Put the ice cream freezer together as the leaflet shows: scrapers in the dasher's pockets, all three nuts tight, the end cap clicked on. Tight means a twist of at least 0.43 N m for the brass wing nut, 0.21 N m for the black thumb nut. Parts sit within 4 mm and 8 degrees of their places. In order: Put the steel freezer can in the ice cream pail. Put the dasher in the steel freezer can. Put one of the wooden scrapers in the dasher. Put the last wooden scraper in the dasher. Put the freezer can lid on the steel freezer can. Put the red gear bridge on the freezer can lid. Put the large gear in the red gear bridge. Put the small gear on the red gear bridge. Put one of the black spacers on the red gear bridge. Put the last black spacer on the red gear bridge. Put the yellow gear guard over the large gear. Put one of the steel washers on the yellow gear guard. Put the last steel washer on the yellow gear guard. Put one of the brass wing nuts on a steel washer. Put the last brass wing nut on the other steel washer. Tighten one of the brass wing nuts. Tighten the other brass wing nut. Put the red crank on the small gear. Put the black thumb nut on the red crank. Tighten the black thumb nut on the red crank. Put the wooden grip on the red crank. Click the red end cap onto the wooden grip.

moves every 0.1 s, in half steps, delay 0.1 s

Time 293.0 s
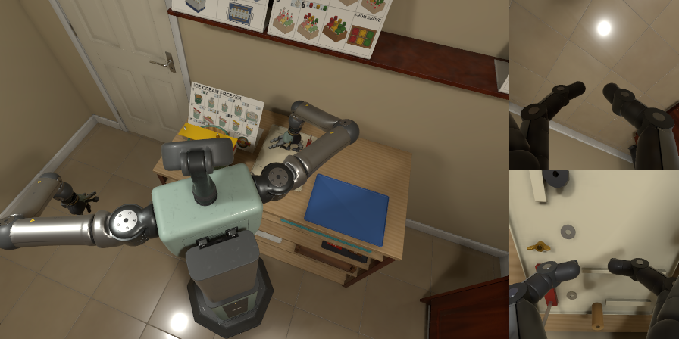C558 R563814477498600501405498531027t500476629i523603629m500521631r477603629e598707420 L316819387499600500517500401019t500519645i523398629m500483647r477397629e330709324

R538556480500524500500
R526538486502514500500
R514520490502508500500
R506506496
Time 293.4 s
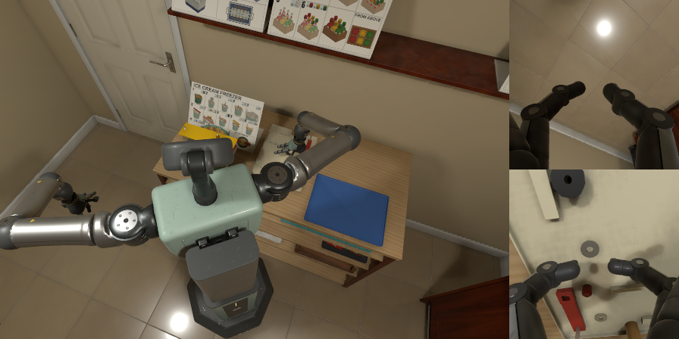C558 R569823474498600501410498543027t500476629i523603629m500521631r477603629e600711418 L316819387499600500517500401019t500519645i523398629m500483647r477397629e330709324

R502500498
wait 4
R498498498
hold
R498500498
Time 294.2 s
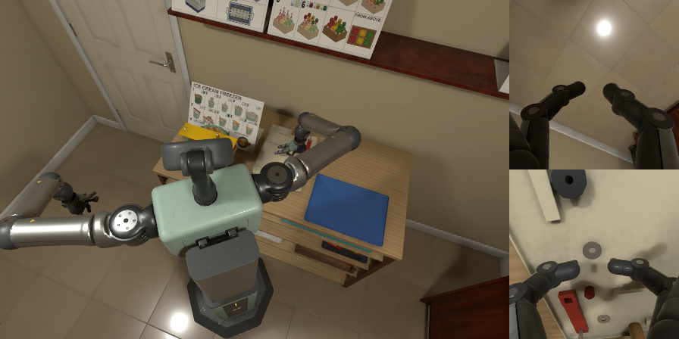C558 R569823474498600501410497543027t500476629i523603629m500521631r477603629e600711418 L316819387499600500517500401019t500519645i523398629m500483647r477397629e330709324

hold
hold
hold
R500500498
R502504496
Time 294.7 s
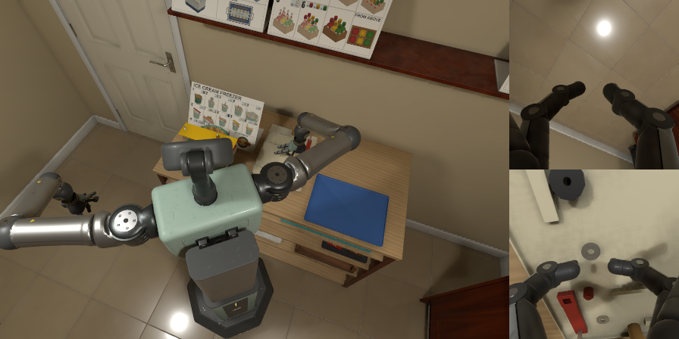C558 R569824474498600501410497543027t500476629i523603629m500521631r477603629e599711418 L316819387499600500517500401019t500519645i523398629m500483647r477397629e330709324

R502508496
R502510498
R500510498
R500510498
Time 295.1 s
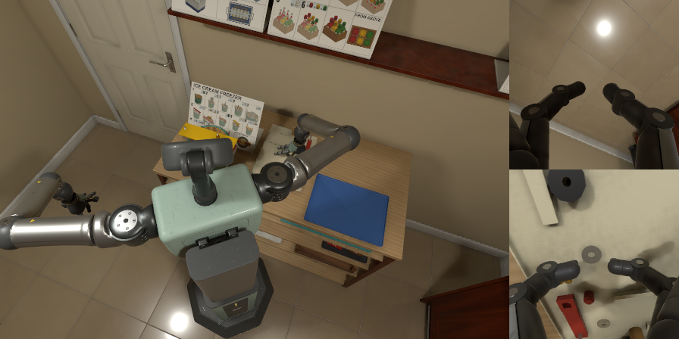C558 R569826474498600501410497543027t500476629i523603629m500521631r477603629e599711418 L316819387499600500517500401019t500519645i523398629m500483647r477397629e330709324

R500510498
R500510498
R502510498
R502508498
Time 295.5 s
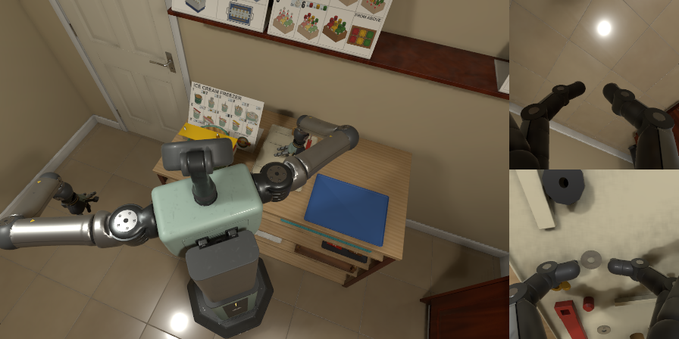C558 R569828473498600501410498543027t500476629i523603629m500521631r477603629e598712419 L316819387499600500517500401019t500519645i523398629m500483647r477397629e330709324

R500510498
R500510498
R500510498
R500508498
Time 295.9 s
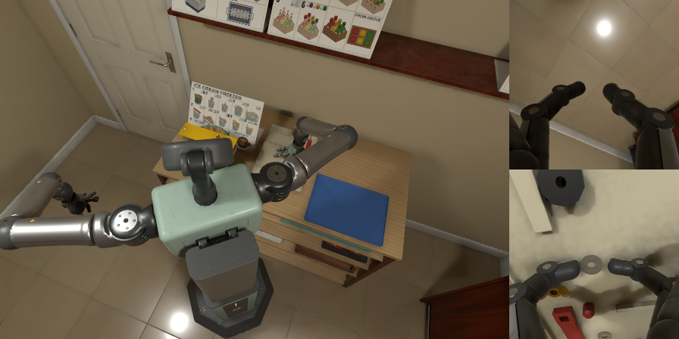C558 R569831473498600501410498543027t500477629i523603629m500521631r477603629e597713420 L316819387499600500517500401019t500519645i523398629m500483647r477397629e330709324

R500498498t500498500
Rt500501499i500499501m500496498r500499501
R502498500t500504498i500496504m500492496r500496504
Rt500506498i500493506m500490496r500492506
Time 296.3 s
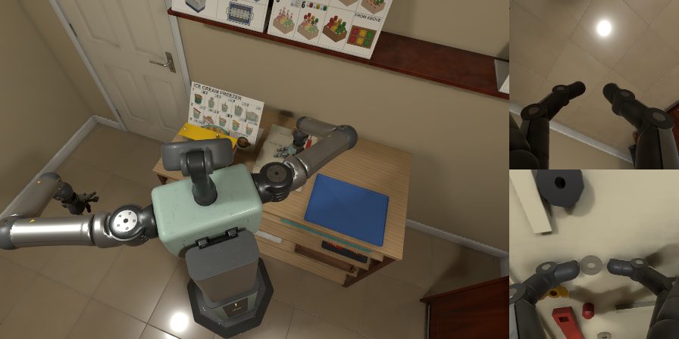C558 R569831473498600501410498543026t500476628i523602629m500520630r477602630e598713420 L316819387499600500517500401019t500519645i523398629m500483647r477397629e330709324

Rt500506498i500493506r500492506
Ri500494505r500494505
Rt500496502i500503498m500509504r500505496
Rt500499502i500506495m500502504r500507494
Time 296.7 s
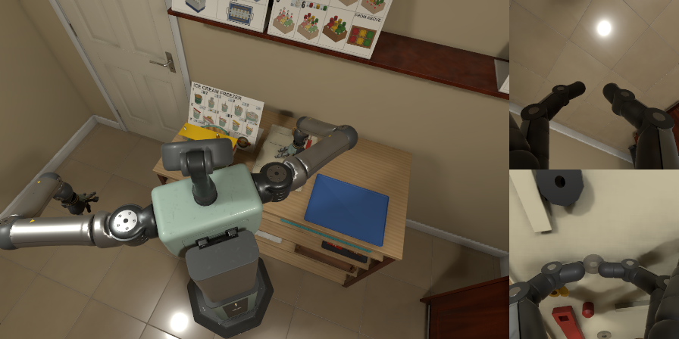C558 R569830474498600502410497543013t500482627i523596635m500513627r477597634e598713420 L316819387499600500517500401019t500519645i523398629m500483647r477397629e330709324

Rt500503502m500499503r500506495
Rt500506501m500497501
Rt500506500m500496501
Rt500501500m500496501
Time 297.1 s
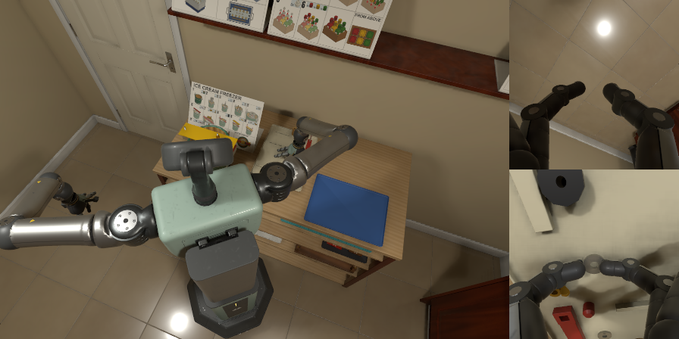C558 R569830473498600501410497543012t500483629i523602630m500513630r477602630e598713420 L316819387499600500517500401019t500519645i523398629m500483647r477397629e330709324

hold
Rm500496501
Rm500496501
Rm500496501
R502502498t500501500m500499501
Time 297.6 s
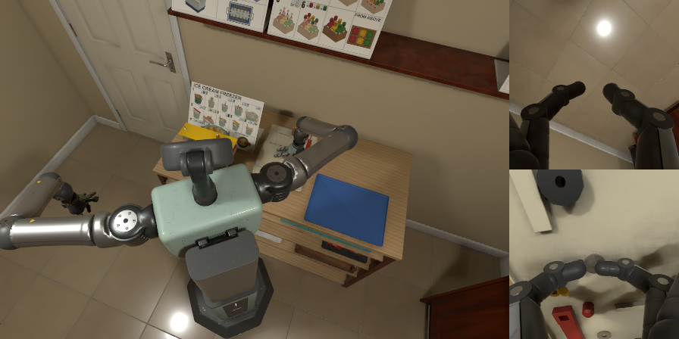C558 R569830474498600501410497543007t500483629i523602630m500507630r477603629e598713420 L316819387499600500517500401019t500519645i523398629m500483647r477397629e330709324

Rt500503498i500499500m500499499r500499501
Rt500505498i500496503m500498498r500496504
Ri500493505r500493506
Ri500495504m500498499r500493506
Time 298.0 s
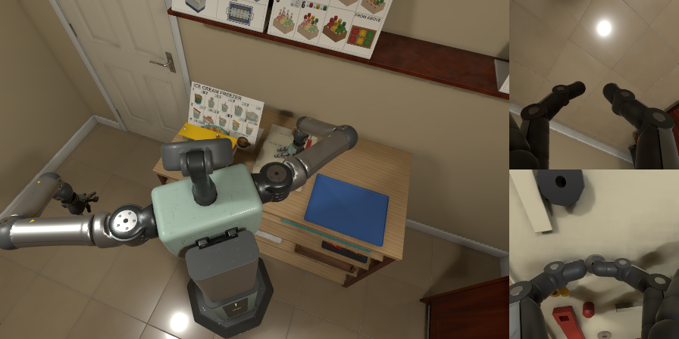C558 R569830474498600501410497543002t500485628i523598634m500505628r477601631e598713420 L316819387499600500517500401019t500519645i523398629m500483647r477397629e330709324

Rt500503499i500496503m500498500r500494505
Ri500496503m500498500r500494504
R502500498500500500500m500498500
R502500498t500502500i500497502m500498500r500496503
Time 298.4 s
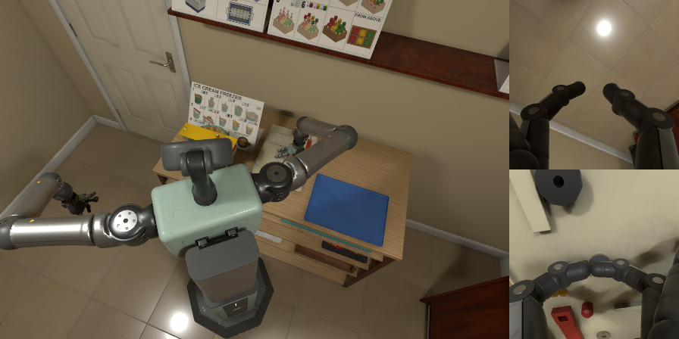C558 R569830474497600502410496543000t500488628i523594636m500503628r477595636e598713420 L316819387499600500517500401019t500519645i523398629m500483647r477397629e330709324

Rt500503500r500493504
Rm500497499r500493504
Rt500503499m500497499r500495503
Rt500501500m500499500r500494504
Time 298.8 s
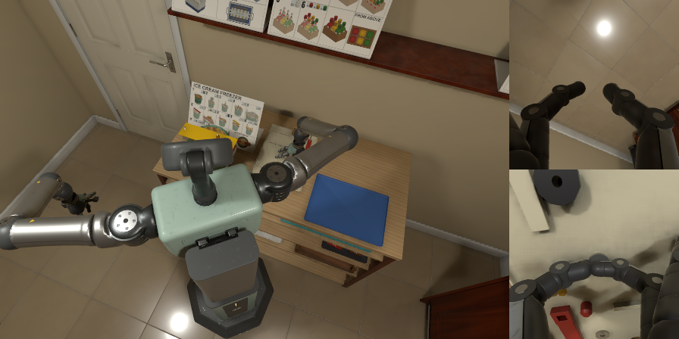C558 R568830474496600502410496543000t500489628i523592638m500503629r477592638e598713420 L316819387499600500517500401019t500519645i523398629m500483647r477397629e330709324

R504504496i500502499r500495503
R504506496i500503498m500498500r500497502
Rt500502499r500498501
Ri500503498r500498501
Rr500498501
Rt500502499m500496498
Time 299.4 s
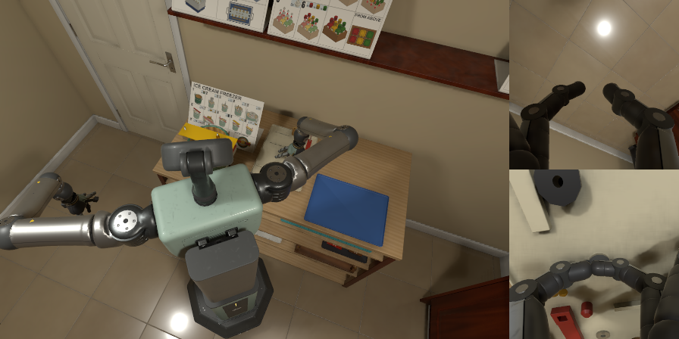C558 R569830474496600502410496543000t500489628i523595636m500503630r477593637e598713420 L316819387499600500517500401019t500519645i523398629m500483647r477397629e330709324

R502500498500500500500i500499500r500495504
Ri500498501r500494504
Rr500493504
Ri500499501
R502500498t500503499m500496498r500493504
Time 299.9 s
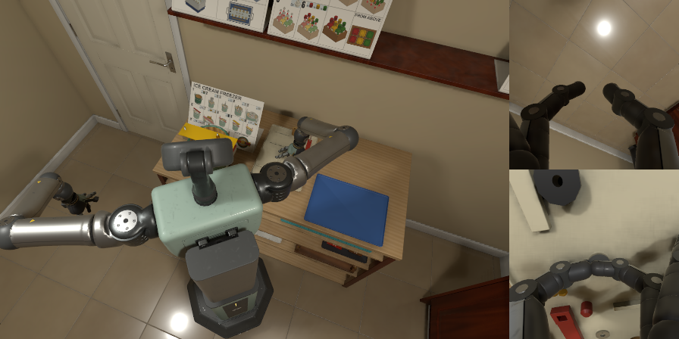C558 R568830474496600503410495543000t500489628i523591638m500503630r477590638e598713419 L316819387499600500517500401019t500519645i523398629m500483647r477397629e330709324

hold
R502500498500500500500
hold
R502500498t500502499r500494504
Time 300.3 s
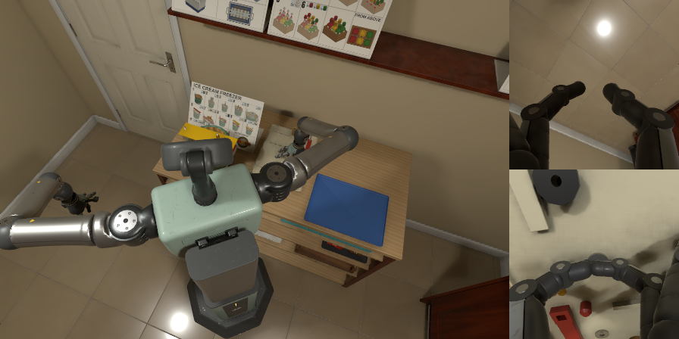C558 R568830474495600503410494543000t500489629i523592638m500503630r477589639e599713419 L316819387499600500517500401019t500519645i523398629m500483647r477397629e330709324

hold
R500498498500500500500m500497498r500493504
Rr500495503
R502500498
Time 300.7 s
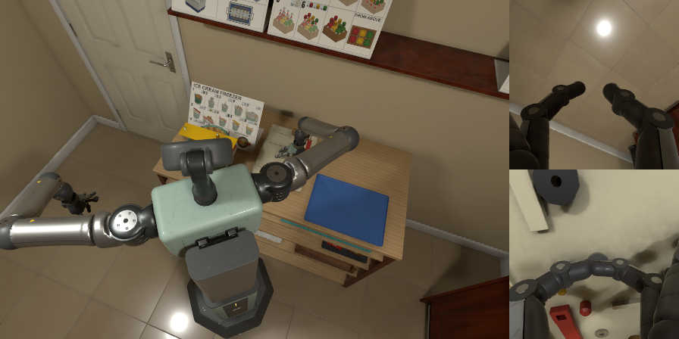C558 R568830474495600503410494542000t500489629i523592638m500503630r477587641e599712419 L316819387499600500517500401019t500519645i523398629m500483647r477397629e330709324

Rr500496502
Rt500501498r500497502
Rt500499499i500501499m500501499r500499501
Rt500493500i500504497m500510501r500505497
Rt500487502i500508493m500518502r500510493
Rt500488501i500508494m500518502
Rr500511491
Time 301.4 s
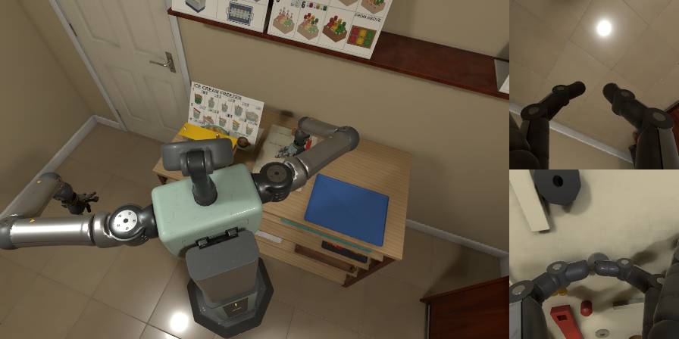C558 R569830474495600503410494543014t500482629i523594636m500514631r477593637e599713419 L316819387499600500517500401019t500519645i523398629m500483647r477397629e330709324

Rm500505500
Ri500504496
Ri500504496
Rt500501500r500501499
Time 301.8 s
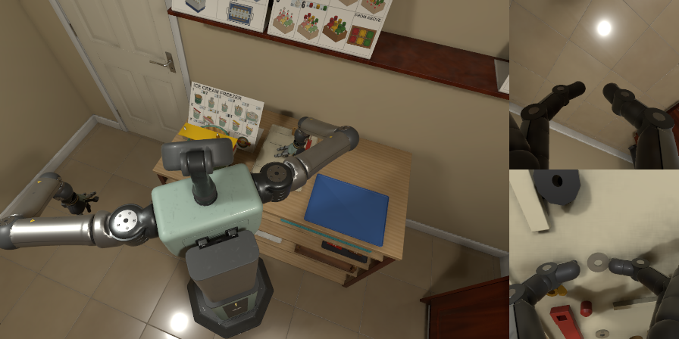C558 R568830474495600503410494543028t500476629i523598633m500522631r477602630e599713419 L316819387499600500517500401019t500519645i523398629m500483647r477397629e330709324

Rt500501500
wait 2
R502482498498500496500
R504468496
R502470496498500496500
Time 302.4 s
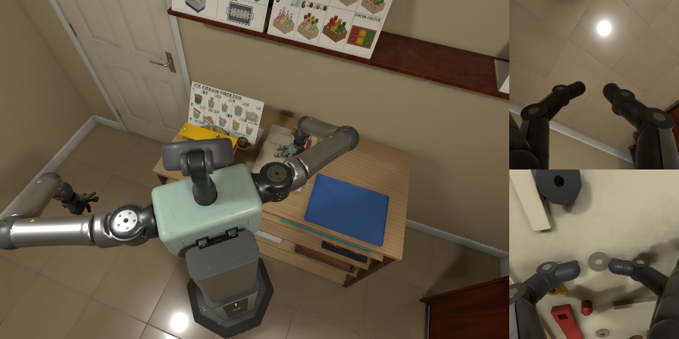C558 R569827474497600502410496542028t500477629i523598633m500522631r477602629e599712418 L316819387499600500517500401019t500519645i523398629m500483647r477397629e330709324

R504482496
hold
R502498498
R500498498
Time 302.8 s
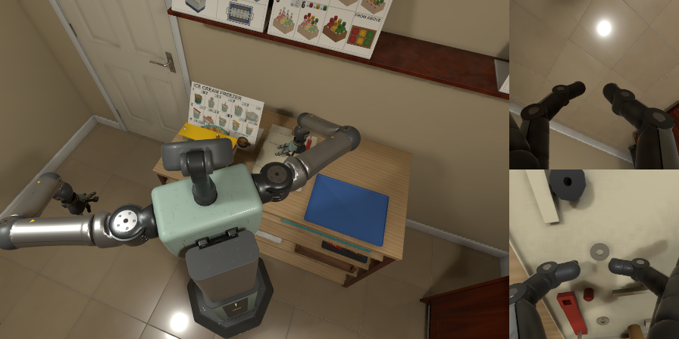C558 R569824474498600501410498542028t500477629i523598633m500522631r477602629e599711418 L316819387499600500517500401019t500519645i523398629m500483647r477397629e330709324

hold
hold
R498502500
R496504500500502500500
R494506500
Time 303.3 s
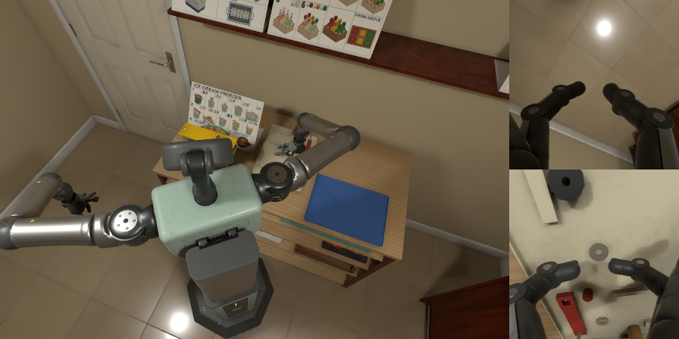C558 R568825474498600501410498543028t500477629i523598633m500522631r477602629e599711418 L316819387499600500517500401019t500519645i523398629m500483647r477397629e330709324

R494506502
R494506502
R494506500
R498506500
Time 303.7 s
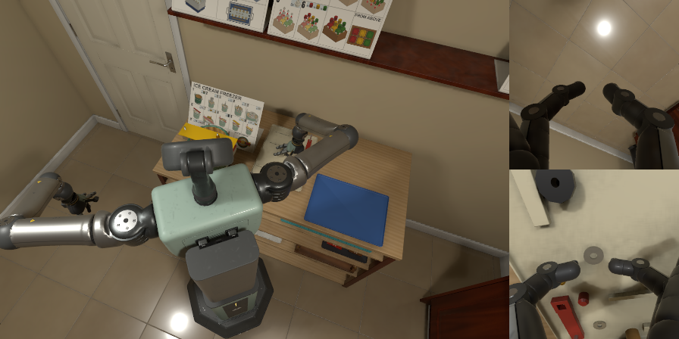C558 R567826475498600501410498543028t500477629i523598633m500522631r477602629e598712420 L316819387499600500517500401019t500519645i523398629m500483647r477397629e330709324

R500508500
R500508498
R500508498
R500508498
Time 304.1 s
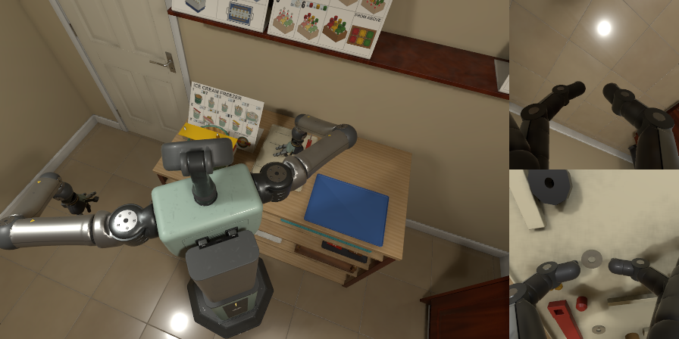C558 R567828475498600501410498543028t500477629i523598633m500522631r477602629e597712421 L316819387499600500517500401019t500519645i523398629m500483647r477397629e330709324

R500508498
R500508498
R502510498
R502510498
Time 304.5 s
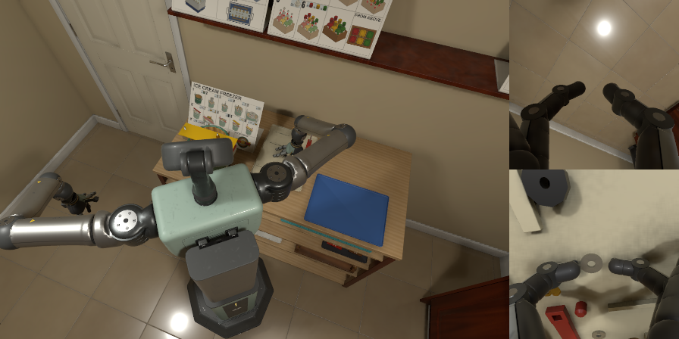C558 R567830475498600501410498543028t500477629i523598633m500522631r477602629e596713422 L316819387499600500517500401019t500519645i523398629m500483647r477397629e330709324

R500498498i500505495
Ri500506495
Ri500504496
Ri500504496m500499500
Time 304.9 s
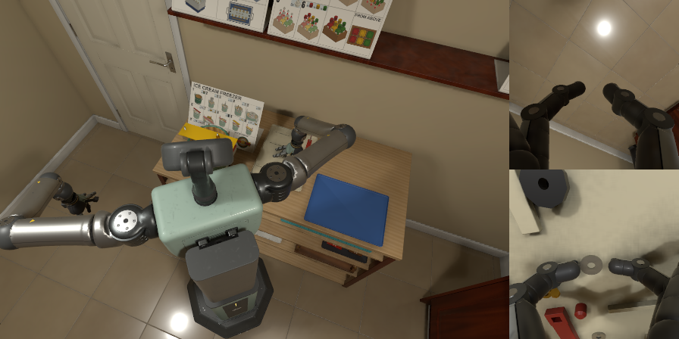C558 R567831475498600501410498543028t500477629i523600631m500522631r477602629e596713422 L316819387499600500517500401019t500519645i523398629m500483647r477397629e330709324

R502498498i500503497
hold
Ri500503497
Rt500503500i500503497m500496500
Rt500505500m500495500
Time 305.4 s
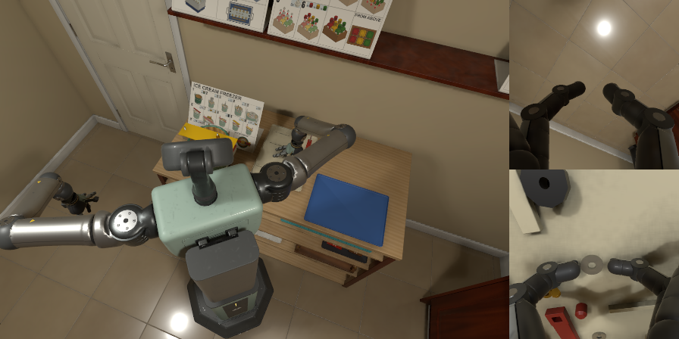C558 R567830475498600501410498543026t500477629i523599632m500521631r477602629e596713422 L316819387499600500517500401019t500519645i523398629m500483647r477397629e330709324

Rm500495500
Rt500504500m500495500
Rt500503500m500495500
Rt500500501m500498500
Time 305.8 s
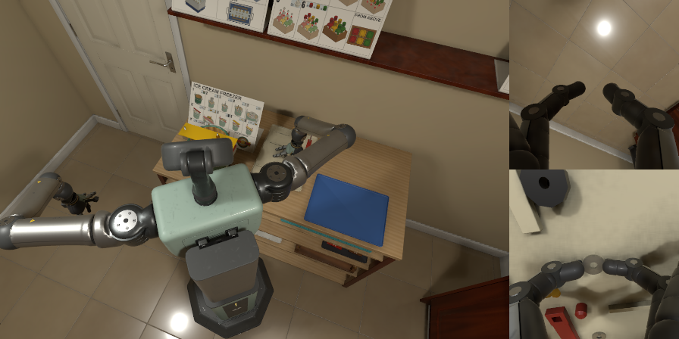C558 R567830475498600501410498543017t500481629i523599632m500516631r477602629e596713422 L316819387499600500517500401019t500519645i523398629m500483647r477397629e330709324

Rt500500499i500503497m500497498r500499501
R502502498t500502498i500499500m500495497r500496504
Ri500497503r500494505
Rt500504498i500496503m500494498r500494505
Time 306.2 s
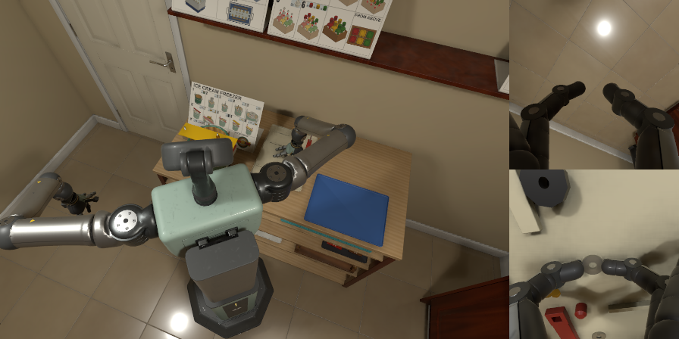C558 R567830475498600501410498543016t500481629i523597634m500515630r477600632e596713422 L316819387499600500517500401019t500519645i523398629m500483647r477397629e330709324

Ri500495503r500494505
Ri500495504r500494505
R502502498i500493505r500494505
hold
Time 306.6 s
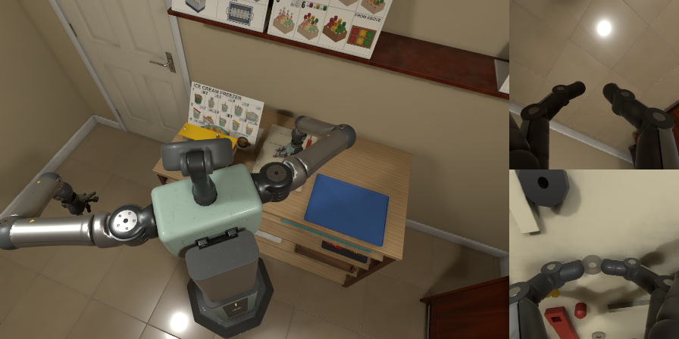C558 R567830475497600502410497543016t500481629i523596635m500514631r477596635e597713421 L316819387499600500517500401019t500519645i523398629m500483647r477397629e330709324

hold
hold
R502500498500500500500i500494504
R502498498
R504494496498500498500
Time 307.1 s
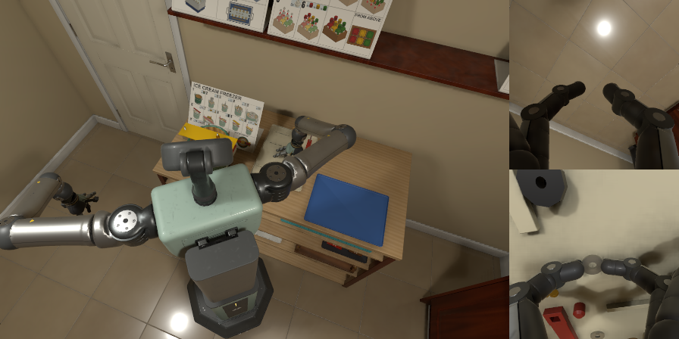C558 R566830475496600502410496543016t500481629i523593637m500514631r477594637e597713421 L316819387499600500517500401019t500519645i523398629m500483647r477397629e330709324

R504488496i500494504
R500482496
R490474498500496498500
R476466498500490498500
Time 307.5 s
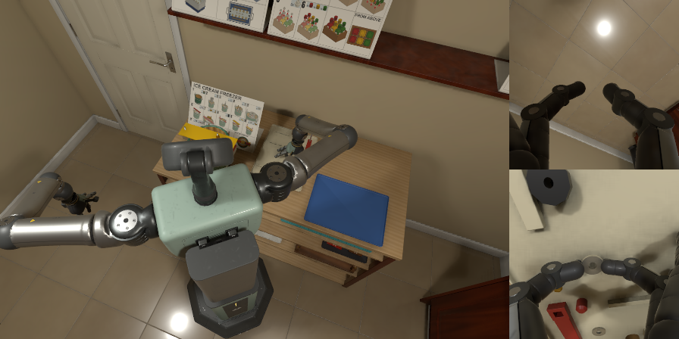C558 R566827475497600501410497543016t500481629i523588641m500514631r477592638e598712420 L316819387499600500517500401019t500519645i523398629m500483647r477397629e330709324

R456446503500482500500
R440430505500474500500
R434422505500472500500
R434420507498472500500
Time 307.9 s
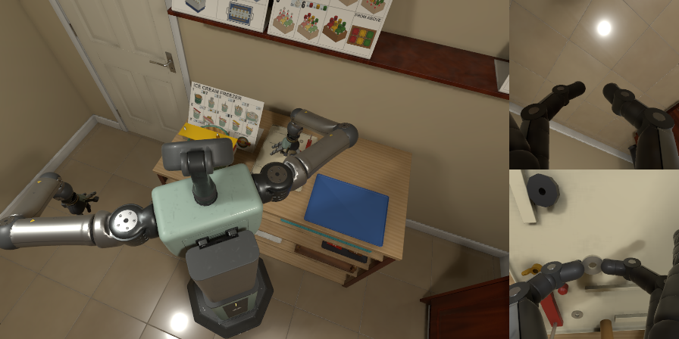C558 R556815475497600501404497528016t500481629i523587641m500514631r477592638e596709422 L316819387499600500517500401019t500519645i523398629m500483647r477397629e330709324

R438422509498472500500
R438418511500472500500e472468530
R440420511500472500500e468462532
R440418511498472500500e462450534
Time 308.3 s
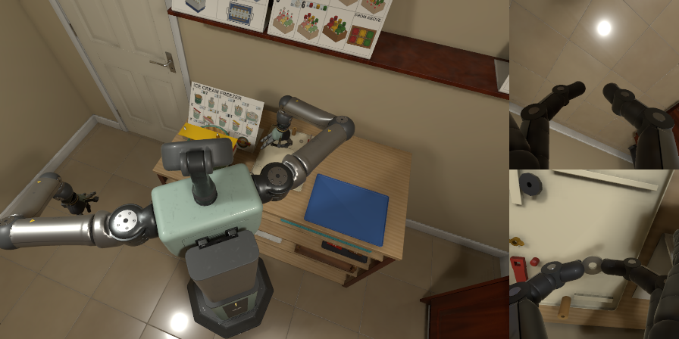C558 R542797478497600501400497507016t500481629i523587641m500514631r477592638e591702428 L316819387499600500517500401019t500519645i523398629m500483647r477397629e330709324

R440418507498472500500e458442533
R438418503500472500500e456432527
R438422493500474500500e458436521
R436424483500474500500e458438517
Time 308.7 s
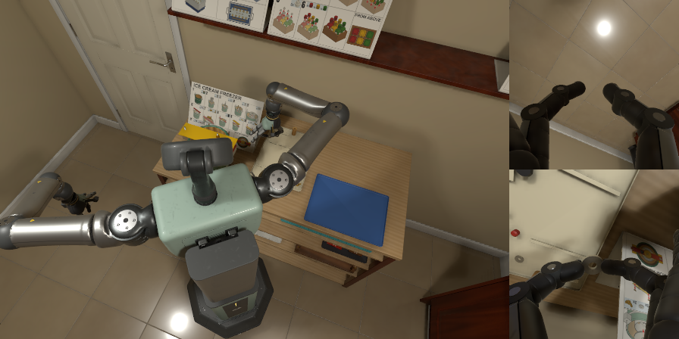C558 R528779479498600500401498486016t500481629i523587641m500514631r477592638e583689433 L316819387499600500517500401019t500519645i523398629m500483647r477397629e330709324

R432434471498472500500e458442515
R426444463498472502500e452440513
R421454457500472502500e448442511
R419462455500472500500e446454515
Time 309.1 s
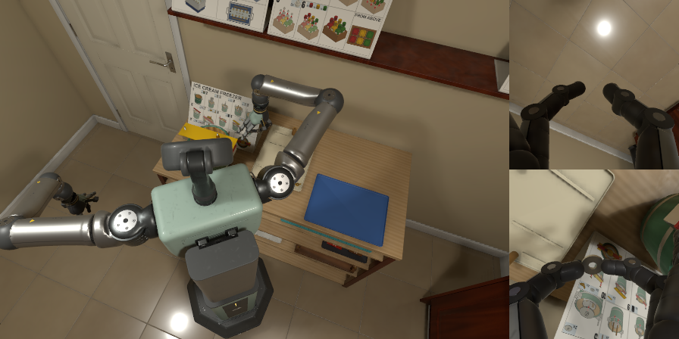C558 R512765472497600499406497465016t500481629i523587641m500514631r477592638e573675435 L316819387499600500517500401019t500519645i523398629m500483647r477397629e330709324

R415476455498472500500e440470521
R411488459498472502500e434478525
R416502467500474502500e430486527
R424512477500478502500e432494525
